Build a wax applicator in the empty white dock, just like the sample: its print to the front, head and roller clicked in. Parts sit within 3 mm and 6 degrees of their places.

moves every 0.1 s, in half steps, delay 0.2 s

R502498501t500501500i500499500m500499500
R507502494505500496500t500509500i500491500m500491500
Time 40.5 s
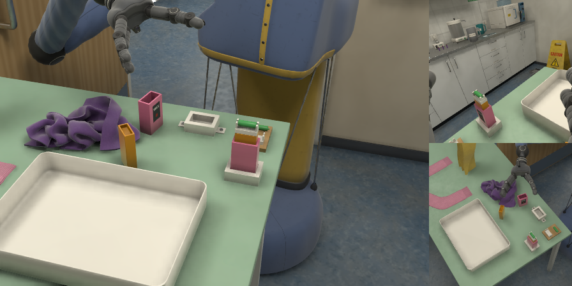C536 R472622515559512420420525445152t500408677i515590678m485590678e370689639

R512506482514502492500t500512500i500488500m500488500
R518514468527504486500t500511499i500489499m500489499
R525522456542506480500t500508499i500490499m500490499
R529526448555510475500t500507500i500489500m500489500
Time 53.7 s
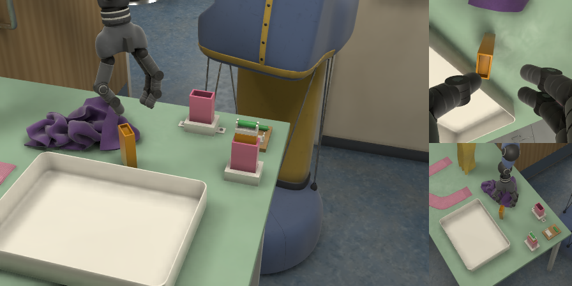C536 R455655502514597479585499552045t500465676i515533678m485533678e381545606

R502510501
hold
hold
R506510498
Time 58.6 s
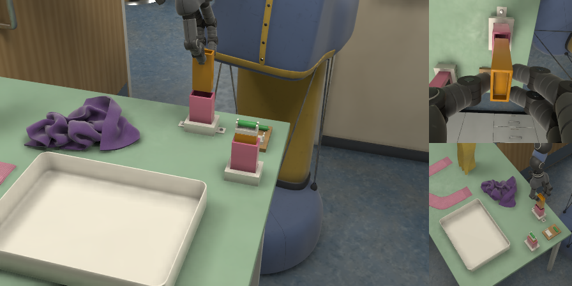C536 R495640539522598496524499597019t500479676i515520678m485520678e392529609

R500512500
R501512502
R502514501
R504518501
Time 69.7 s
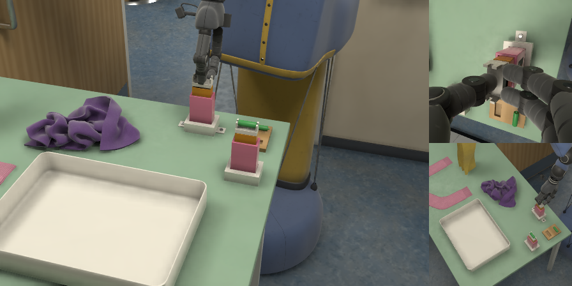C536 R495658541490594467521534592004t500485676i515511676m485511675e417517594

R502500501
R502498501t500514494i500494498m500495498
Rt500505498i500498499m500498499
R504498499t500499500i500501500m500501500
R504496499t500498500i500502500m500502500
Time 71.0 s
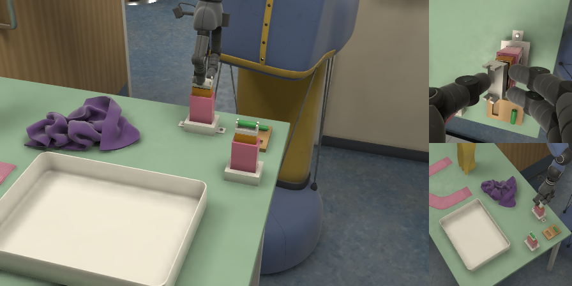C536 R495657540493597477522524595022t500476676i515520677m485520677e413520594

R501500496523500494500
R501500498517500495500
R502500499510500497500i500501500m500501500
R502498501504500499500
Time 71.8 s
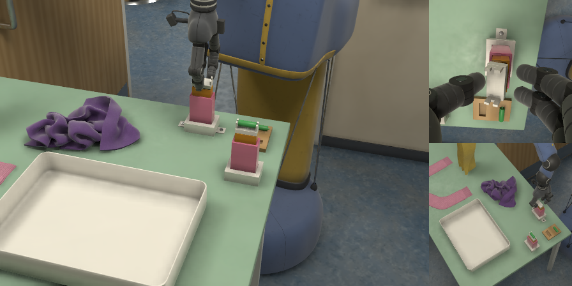C536 R495657539500600500523500597036t500470676i515529678m485529678e409526591

R504500493510500499500
R503500489518500499500
R504500491524502498500m500499500e517510471
R502502493527502499500t500503499i500497499m500497499
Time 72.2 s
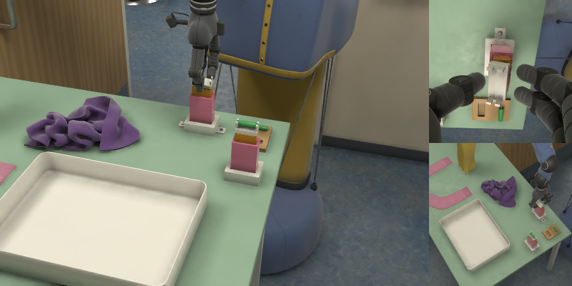C536 R495657538500600506522494597036t500470676i515529678m485529678e410527590

R502500493527500499500t500503500i500497500m500498500
R503500495520500499500t500505499i500496499m500496499
R501498498514500498500t500501501i500499501m500499501
R502498501508500500500t500505499i500496499m500495499
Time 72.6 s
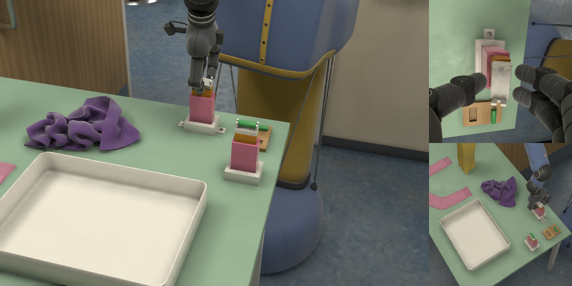C536 R495658537502597523523477595033t500472676i515527678m485527678e415529583

R502500501t500499501i500501501m500501501
Ri500501500m500501500
Rt500502501i500497501m500497501
Rt500505500i500495500m500495500
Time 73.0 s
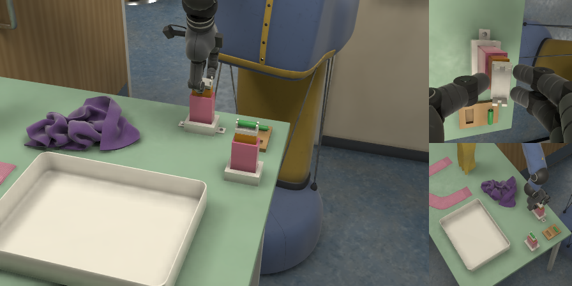C536 R495658537503595530523470593027t500475676i515525678m485524678e416530580

Rm500495500
Rt500505500i500494500m500494500
Rt500504499i500497499m500497499
Rt500511496i500492497m500492497
Rt500518492i500487494m500486494
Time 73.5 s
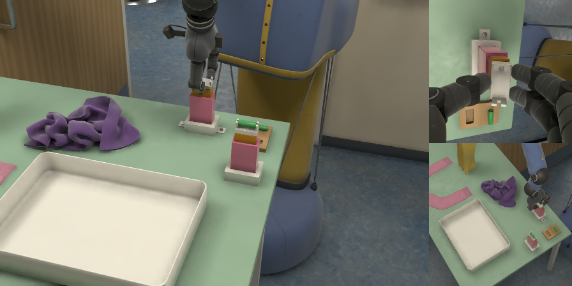C536 R495658537503595530523470593021t500478677i515521679m485521679e416530580

Rt500519491i500485494m500485494
Rt500519492m500484494
hold
Ri500485495
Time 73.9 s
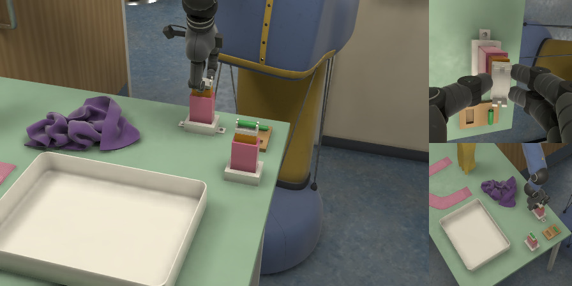C536 R495658537503595530523470593018t500480676i515520678m485520678e416530580

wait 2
R503496503496500501500
R504494505492500500500
R504492507484500500500
R503494510475500501500
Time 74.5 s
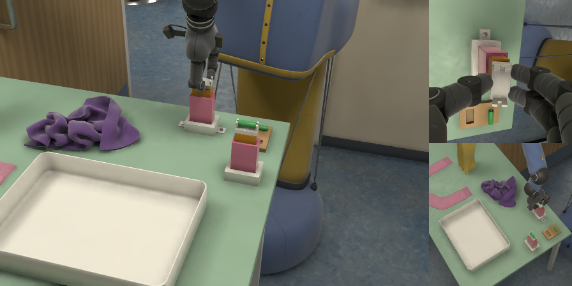C536 R495658537502596529523471593018t500480676i515520678m485520678e416530581

R503494510471500502500
R503496510469498502500e474488540
R504496507475498501500e480490532
R504496507485500500500
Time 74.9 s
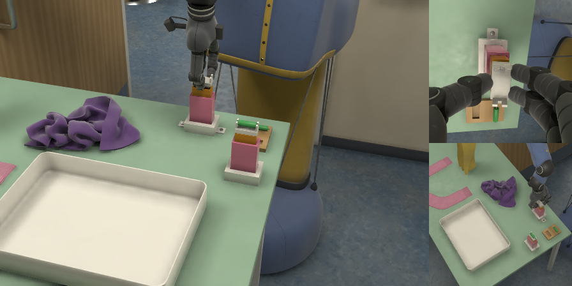C536 R495657538502599513523487596018t500480676i515520678m485520678e411528587

R502498501494500500500
hold
R502498501
hold
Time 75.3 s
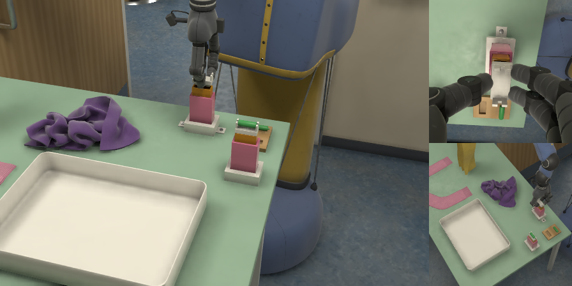C536 R495657539502600500522500597018t500480676i515520678m485520678e408526592

hold
hold
R502506499t500523490i500481492m500480492
R502512499t500524489i500480492m500479492
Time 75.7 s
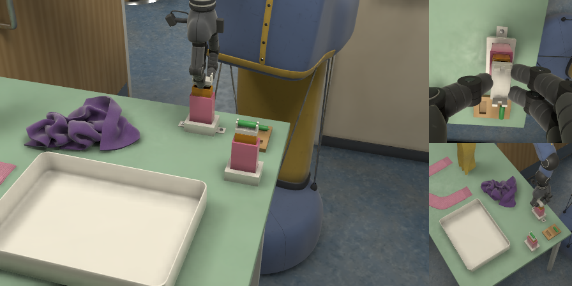C536 R495657539502600500522500598018t500480676i515520678m485520678e408526592

R502514501500502500500
R502514501
R502518501
R502520501
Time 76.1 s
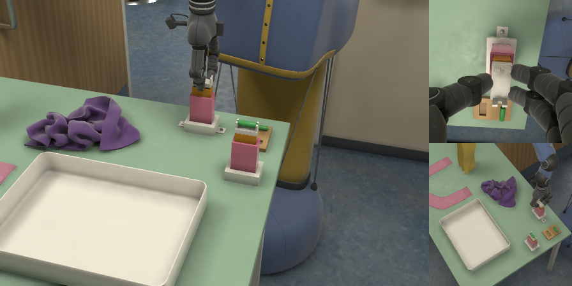C536 R495659538502600500523500597018t500480676i515520678m485520678e408527591

R502522501
R502522501
hold
hold
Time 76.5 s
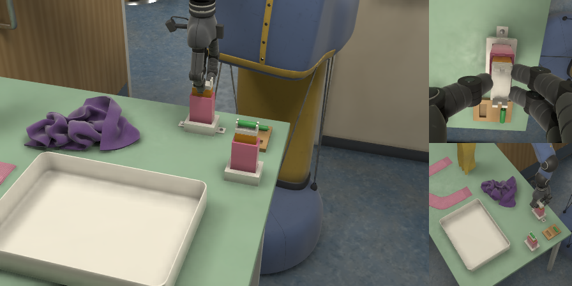C536 R495661538502600500523500597017t500480675i515520677m485520678e408528589

R502516501
R502510501
R502504501
R502498501e501496504
R503492503
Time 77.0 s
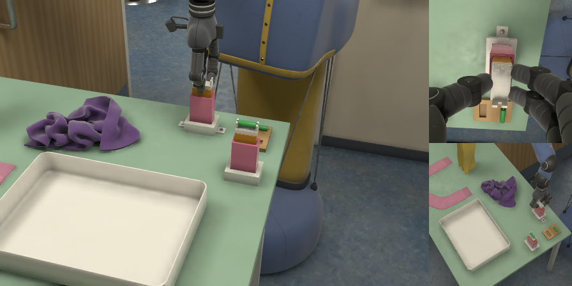C536 R495660538502600500523499597017t500480675i515520677m485520678e407529589

R503488503
hold
hold
hold
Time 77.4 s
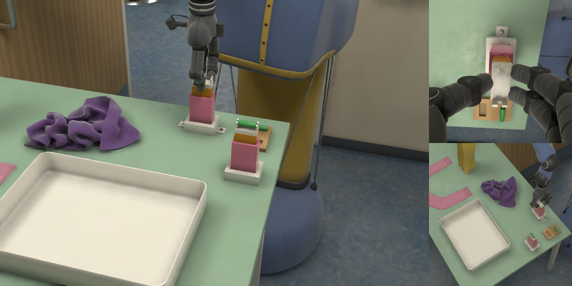C536 R495659539502600500523500597018t500480675i515520677m485520678e408527591

R502502499
R502508499
hold
Rt500519493i500485495m500484495
Rt500506498i500495499m500495499
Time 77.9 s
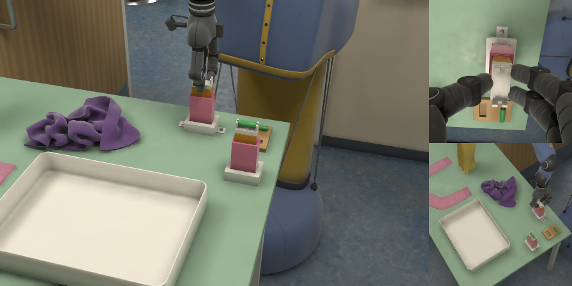C536 R495660539502600500523499597018t500480676i515520677m485520678e408528590

Rt500499500i500501500m500501500
Rt500498500i500502500m500502500
Rt500497500i500503500m500503500
R502500501
hold
